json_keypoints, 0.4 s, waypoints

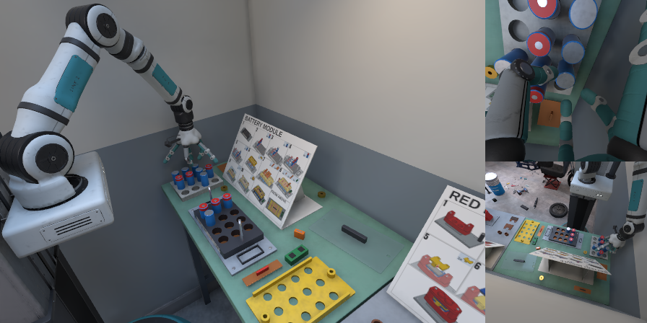R 497 313 101, 0 0 -100, 62 79 0, 45, tips 0 -31 146, 113 -37 129, 18 24 147, -18 25 146, -113 -37 129. Base. Camera 234 -721 656, 38 78 -49, 87 -48 -10
{"arm": {"points": [497.5, 313.6, 220.8, 477.5, 288.0, 100.9, 517.3, 339.0, 100.8], "thumb": [0.0, -30.5, 146.5], "index": [112.8, -36.6, 129.1], "middle": [18.0, 24.4, 146.7], "ring": [-17.7, 24.6, 146.4], "little": [-112.7, -36.7, 128.8]}, "base": [0.0, 0.0, 0.000]}

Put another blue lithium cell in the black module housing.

{"arm": {"points": [497.3, 313.2, 212.8, 478.8, 289.7, 92.8, 516.1, 337.3, 92.9], "thumb": [0.0, -27.5, 146.5], "index": [112.2, -36.0, 129.8], "middle": [16.0, 21.4, 146.7], "ring": [-15.7, 21.5, 146.4], "little": [-112.2, -36.9, 129.3]}}
